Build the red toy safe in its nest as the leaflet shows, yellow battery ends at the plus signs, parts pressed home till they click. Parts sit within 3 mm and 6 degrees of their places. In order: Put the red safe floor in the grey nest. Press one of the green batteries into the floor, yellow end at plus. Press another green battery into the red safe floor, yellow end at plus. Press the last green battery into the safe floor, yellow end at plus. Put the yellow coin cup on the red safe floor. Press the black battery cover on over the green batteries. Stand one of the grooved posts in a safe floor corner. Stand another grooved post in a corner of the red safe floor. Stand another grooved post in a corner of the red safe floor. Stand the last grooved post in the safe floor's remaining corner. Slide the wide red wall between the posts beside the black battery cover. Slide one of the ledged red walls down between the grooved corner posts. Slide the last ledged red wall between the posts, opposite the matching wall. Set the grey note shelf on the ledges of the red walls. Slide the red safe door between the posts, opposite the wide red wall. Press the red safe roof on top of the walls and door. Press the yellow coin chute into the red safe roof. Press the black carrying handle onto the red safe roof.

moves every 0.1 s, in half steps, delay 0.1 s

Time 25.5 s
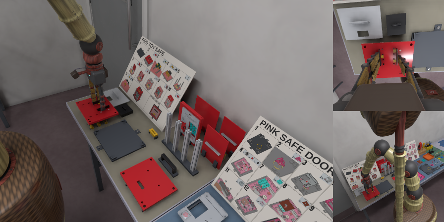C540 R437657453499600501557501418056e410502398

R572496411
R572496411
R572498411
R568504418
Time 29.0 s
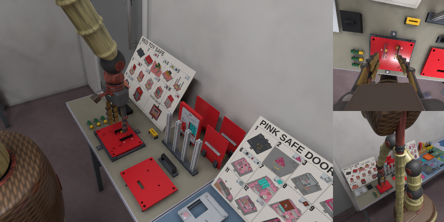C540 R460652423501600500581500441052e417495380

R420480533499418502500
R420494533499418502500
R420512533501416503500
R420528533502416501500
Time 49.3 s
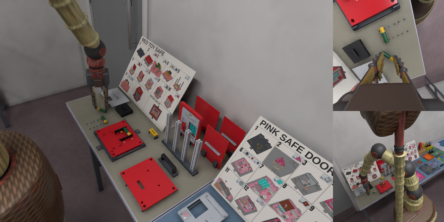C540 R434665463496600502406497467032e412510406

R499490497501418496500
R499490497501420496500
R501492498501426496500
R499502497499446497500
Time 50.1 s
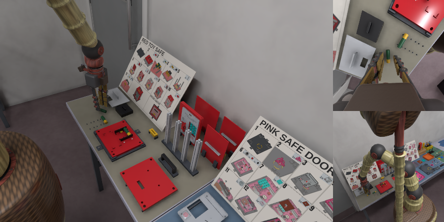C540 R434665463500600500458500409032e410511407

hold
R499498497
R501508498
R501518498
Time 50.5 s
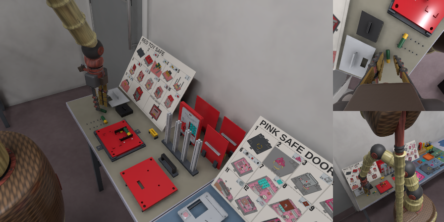C540 R434665463500600500458500409032e410510407

R499522497500498500500
R500516500
R500506500
R499500497
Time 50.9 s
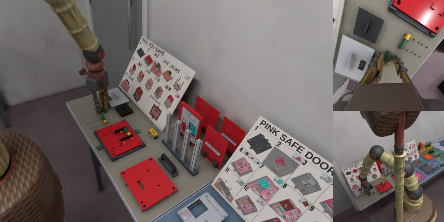C540 R435670463500600500458500409032e411513409

hold
R499496497501500498468
hold
hold
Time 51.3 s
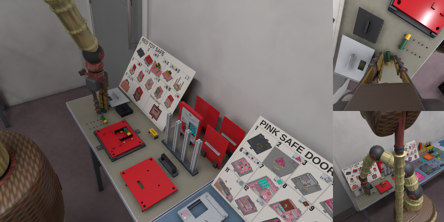C540 R434670463500600500459500409032e411514409

hold
hold
hold
hold
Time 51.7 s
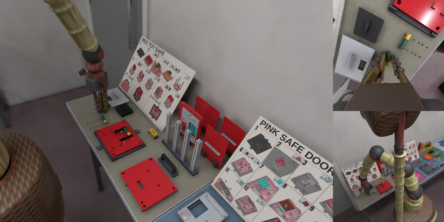C540 R434670463500600500458500409016e411514409

hold
hold
hold
hold
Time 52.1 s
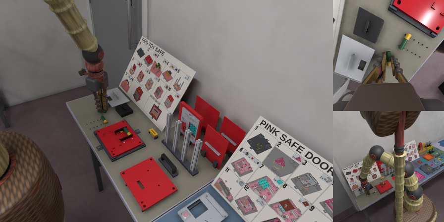C540 R434670463500600500458500409013e411514409

hold
hold
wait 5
R504476493503504499500
R510456485504508498500
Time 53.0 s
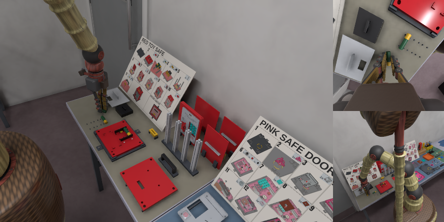C540 R434670463500600500458500409013e411514409

R525446464508514491500
R539454439511520488500
R550464423515524486500
R556474417517528485500
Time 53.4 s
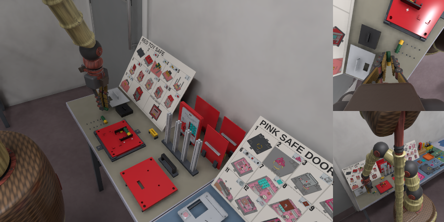C540 R439661456506600506450508414013e410505399

R557482415518530483500
R556486417520530485500
R556488417522530486500
R559488417521528487500
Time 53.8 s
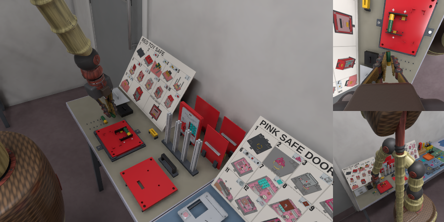C540 R453657437520596519434527430013e409500379

R555494419519524489500
R548502429516520491500
R534516453510516492500
R520522475506510494500
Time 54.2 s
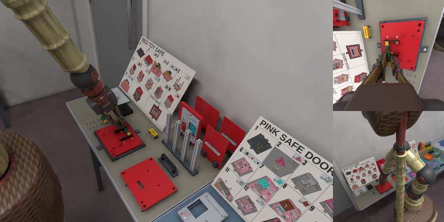C540 R463657423529592527426539445013e406503367

R507516490
hold
hold
hold
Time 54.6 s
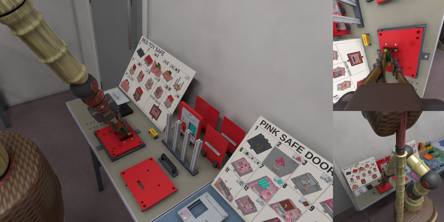C540 R465661420532590528425542450013e402510362

hold
hold
R501502496
R501506496
R499506497498498499500
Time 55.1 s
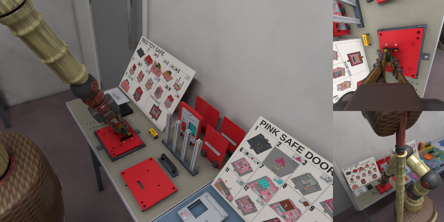C540 R465661420532590528425542449013e403510362

R499504497
R501502496500500500500
R502500494
R501504496498500499500
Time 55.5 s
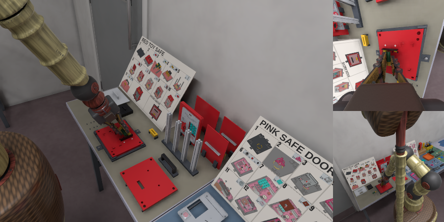C540 R465663420532591528425542449013e403512362

R501508498495500497500
R498508499494500494500
R497508498496500495500e481532489
Re497514501
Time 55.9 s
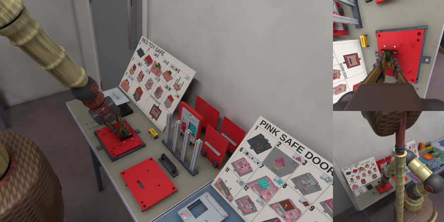C540 R465665420534591525426542447013e399517359

hold
R501498498
hold
hold
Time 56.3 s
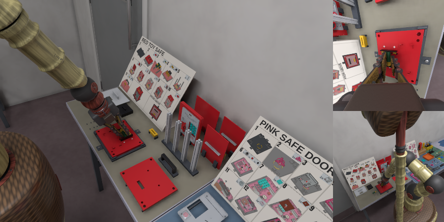C540 R466666420535590525426543447013e398519359

hold
hold
R499498497500500500510
R499498497500500500505
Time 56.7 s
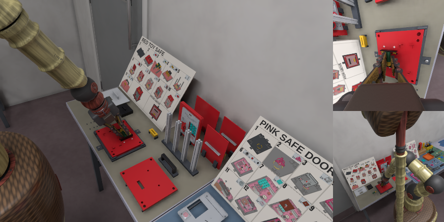C540 R466666420535590525426543447013e398518359

hold
hold
hold
hold
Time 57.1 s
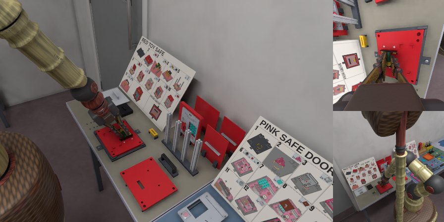C540 R466666420535591525427543447014e398519359

hold
hold
R492478494499500502505
R480460494497500505500
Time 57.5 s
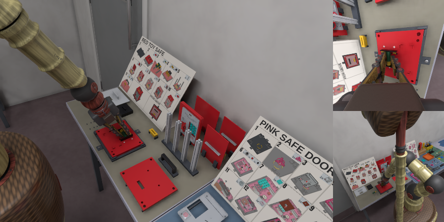C540 R465665420535591524426542447018e398518359

R466452511493500510500
R454458529487500515500
R447472553483500522500
R443488570482500527500
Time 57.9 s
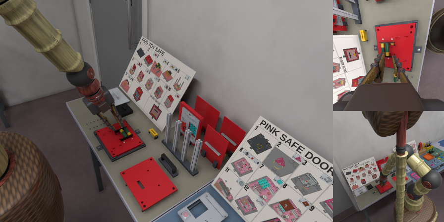C540 R458656423528594518423533445023e400507363

R440502578481500528500
R440506578481500528500
R445516567483500525500
R456526555488500521500
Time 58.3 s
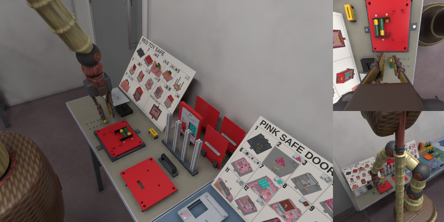C540 R446657439510599504419510442023e406504381

R473536533493500514500
R488536514496500509500
R497522501
hold
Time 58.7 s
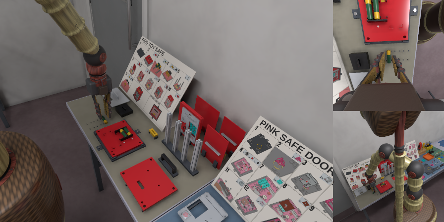C540 R441665446501600498418499442023e410510392

R498496496
hold
R498498499
hold
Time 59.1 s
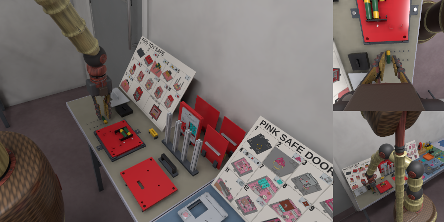C540 R441665446501600499418500442023e411511393

R500498500
hold
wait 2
R499508497500498500500
R499520497500496500500
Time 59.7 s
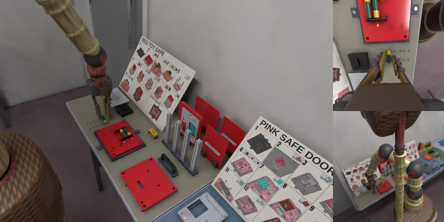C540 R441665446501600499419500442023e411511394

R499524497
R500516500
R499508497
hold
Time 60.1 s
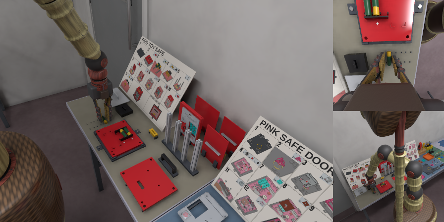C540 R441670446500600498419499441023e412514396

hold
R499496497502500501477
hold
hold
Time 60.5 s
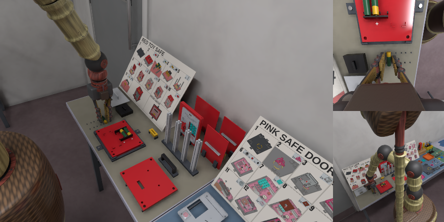C540 R441670446500600499420499441023e412514396

hold
hold
hold
hold
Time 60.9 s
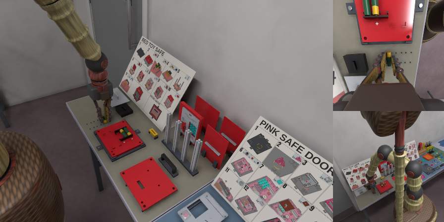C540 R441670446500600499419499441016e412514396

hold
hold
hold
hold
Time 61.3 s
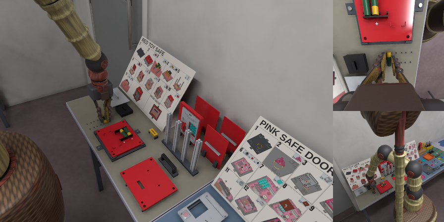C540 R441670446500600499419500442015e412514396

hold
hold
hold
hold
